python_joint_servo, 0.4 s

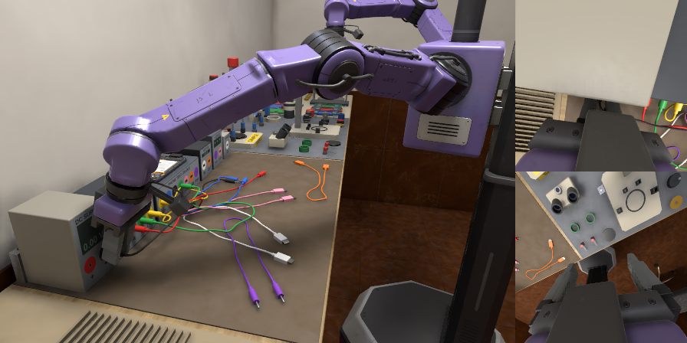R joints 139 38 61 105 94 104 -157, 447 -141 260, 0 0 -100, 0 -100 0, 94. L joints 125 60 -10 43 6 -60 -21, 464 767 49, 30 10 -95, 31 -95 0, 19. Torso joints 637. Base. Camera -35 1086 412, 50 -78 -37, -84 -54 0
right.servo_j([2.428, 0.671, 1.064, 1.841, 1.644, 1.814, -2.734])
right.gripper.move(0.094)
left.servo_j([2.174, 1.049, -0.166, 0.745, 0.103, -1.046, -0.374])
left.gripper.move(0.019)
torso.move(0.637)
base.move(0.000, 0.000, 0.000)

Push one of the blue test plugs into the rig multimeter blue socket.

right.servo_j([2.428, 0.673, 1.064, 1.843, 1.644, 1.814, -2.734])
left.servo_j([2.373, 1.031, -0.295, 0.850, 0.054, -1.063, -0.350])
